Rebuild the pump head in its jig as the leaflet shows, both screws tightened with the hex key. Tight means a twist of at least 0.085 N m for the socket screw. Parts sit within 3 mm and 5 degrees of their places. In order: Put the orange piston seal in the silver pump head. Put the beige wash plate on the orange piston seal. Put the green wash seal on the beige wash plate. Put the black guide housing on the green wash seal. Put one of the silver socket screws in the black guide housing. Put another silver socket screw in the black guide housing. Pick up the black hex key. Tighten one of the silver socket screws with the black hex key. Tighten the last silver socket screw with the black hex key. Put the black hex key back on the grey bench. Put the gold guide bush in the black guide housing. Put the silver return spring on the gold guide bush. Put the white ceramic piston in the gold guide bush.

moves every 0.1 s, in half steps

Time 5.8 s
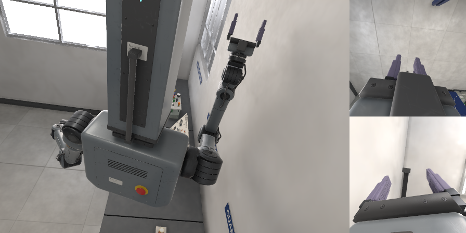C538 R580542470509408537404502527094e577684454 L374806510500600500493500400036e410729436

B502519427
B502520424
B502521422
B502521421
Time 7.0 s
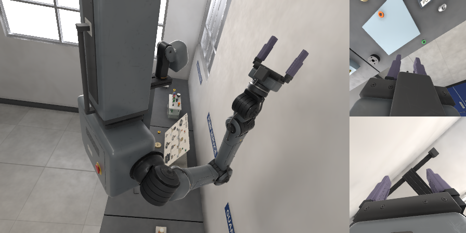C538 R593542407532408522447502585094e581684400 L467806575500600500428500430036e442729495

B501515444
B501513450
B501511457
B501510465
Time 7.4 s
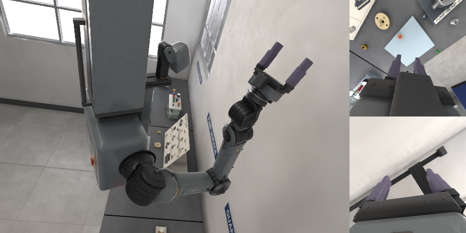C538 R590542393535408516461502592094e576684388 L492806579500600500418500443036e455729503

B500508472
B500505480
B500503488
hold
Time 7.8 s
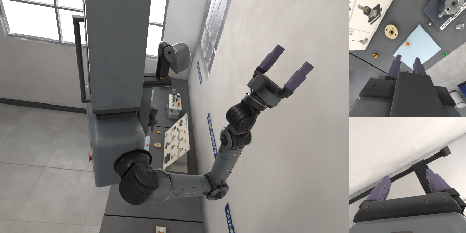C538 R588542388536408514467502595094e574684383 L502806579500600500415500448036e460729507

hold
hold
hold
hold
R500504500 L500504500
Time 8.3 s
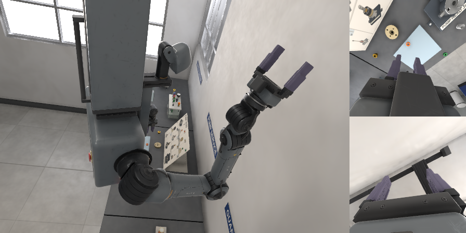C538 R588542388536408514467502595094e574684383 L502806580500600500415500448036e460729507

R500514500e500514500 L500514500e500514500
R500528500e502528500 L500528500e500530500
R500538500e500538500 L500540498e500540500
R500548500e498548498 L500548500e498540502
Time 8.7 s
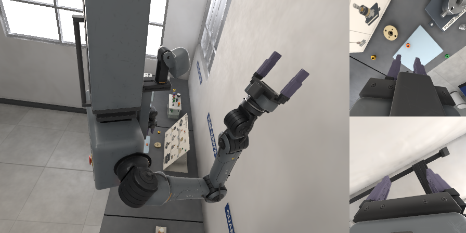C538 R588548388536408514467502595094e574689383 L502812579500600500415500448036e460734507

R500552500e496552499 L498550502e498540502
R498544500e498544500 L498544500e500540500
R500538500e500538500 L502538500e500540500
R500538500e502538500 L502538500e500540500
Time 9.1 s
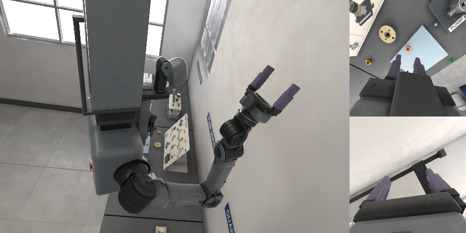C538 R588559388536408514467502595094e573700383 L502822580500600500415500448036e460743507

R500538500e502538500 L500538500e500540500
R500540500e500540500 L500540500e500540500
R500540500e500540500 L500542500e500540500
R500540500e500540500 L500540500e500540500
